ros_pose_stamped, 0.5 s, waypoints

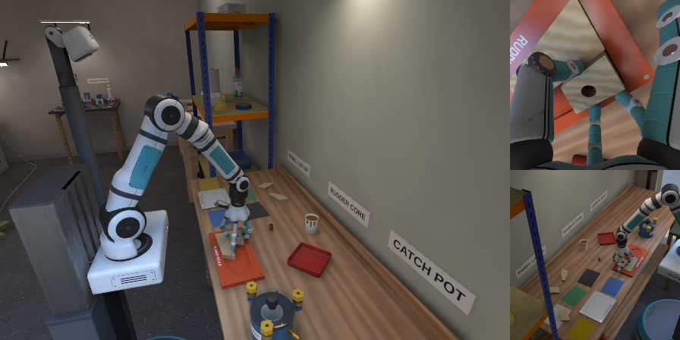R 439 186 39, -8 0 -100, 100 2 -8, 57, tips 0 -36 146, 98 -32 140, 22 30 147, -22 30 147, -98 -31 140. Base. Camera 309 -810 780, 20 89 -40, 98 -22 -1
pose: {position: {x: 0.4393, y: 0.1861, z: 0.0390}, orientation: {x: -0.700, y: -0.713, z: 0.030, w: 0.030}}
gripper: {position: 0.0574}
thumb: {thumb_x: 0.0000, thumb_y: -0.0362, thumb_z: 0.1460}
index: {index_x: 0.0976, index_y: -0.0322, index_z: 0.1404}
middle: {middle_x: 0.0221, middle_y: 0.0299, middle_z: 0.1465}
ring: {ring_x: -0.0218, ring_y: 0.0297, ring_z: 0.1465}
little: {little_x: -0.0981, little_y: -0.0315, little_z: 0.1402}
base: {forward: 0.0000, left: 0.0000, turn_left: 0.000}

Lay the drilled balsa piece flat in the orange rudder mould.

pose: {position: {x: 0.4389, y: 0.1883, z: 0.0381}, orientation: {x: -0.700, y: -0.713, z: 0.030, w: 0.029}}
gripper: {position: 0.0592}
thumb: {thumb_x: 0.0000, thumb_y: -0.0374, thumb_z: 0.1461}
index: {index_x: 0.0972, index_y: -0.0321, index_z: 0.1406}
middle: {middle_x: 0.0225, middle_y: 0.0311, middle_z: 0.1467}
ring: {ring_x: -0.0225, ring_y: 0.0308, ring_z: 0.1466}
little: {little_x: -0.0987, little_y: -0.0317, little_z: 0.1399}
base: {forward: -0.0001, left: 0.0002, turn_left: 0.000}
